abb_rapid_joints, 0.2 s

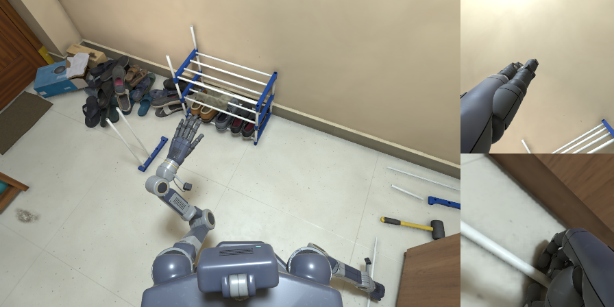R joints 60 26 67 39 -38 -17 12, 55 -659 -5, 0 0 -100, -35 -94 0, 13, tips 17 27 106, 18 66 107, 6 43 74, -10 40 66, -21 39 59. L joints -9 50 31 114 39 -85 -31, 557 168 681, 74 -40 -54, -47 26 -84, 29, tips 56 -104 74, 27 -143 97, 4 -153 102, -18 -145 97, -40 -123 85. Torso joints 19. Base. Camera 1 -16 1586, 48 5 -88, 0 -100 -5
T_ROB_R: MoveAbsJ [59.8,25.6,66.6,39.2,-38.1,-17.1,12.2], vmax, fine, tool0;
T_ROB_R: g_MoveTo 13.0;
T_ROB_R: Set_thumb [17.0,26.8,106.2];
T_ROB_R: Set_index [17.5,66.5,106.9];
T_ROB_R: Set_middle [6.0,43.2,74.4];
T_ROB_R: Set_ring [-9.8,40.2,66.1];
T_ROB_R: Set_little [-21.3,39.4,59.3];
T_ROB_L: MoveAbsJ [-8.7,50.0,30.5,113.5,39.2,-84.5,-30.9], vmax, fine, tool0;
T_ROB_L: g_MoveTo 29.0;
T_ROB_L: Set_thumb [55.6,-104.1,74.2];
T_ROB_L: Set_index [26.9,-143.2,96.5];
T_ROB_L: Set_middle [4.3,-153.0,102.2];
T_ROB_L: Set_ring [-17.8,-144.9,97.3];
T_ROB_L: Set_little [-40.0,-122.9,85.4];
Set_torso [18.7];
Set_base [0.0,0.0,0.0];

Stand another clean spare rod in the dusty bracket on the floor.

T_ROB_R: MoveAbsJ [60.1,25.7,66.7,38.6,-38.7,-16.7,12.5], vmax, fine, tool0;
T_ROB_R: g_MoveTo 7.0;
T_ROB_R: Set_thumb [17.0,31.8,106.2];
T_ROB_R: Set_index [17.5,62.5,107.9];
T_ROB_R: Set_middle [6.0,43.4,74.0];
T_ROB_R: Set_ring [-9.8,40.2,66.0];
T_ROB_R: Set_little [-21.1,39.4,59.3];
T_ROB_L: MoveAbsJ [-8.8,50.1,30.4,113.5,39.1,-84.6,-30.8], vmax, fine, tool0;
T_ROB_L: g_MoveTo 28.8;
T_ROB_L: Set_thumb [55.5,-104.4,74.3];
T_ROB_L: Set_index [26.8,-142.9,96.5];
T_ROB_L: Set_ring [-17.9,-144.5,97.8];
Set_base [0.1,0.1,0.0];
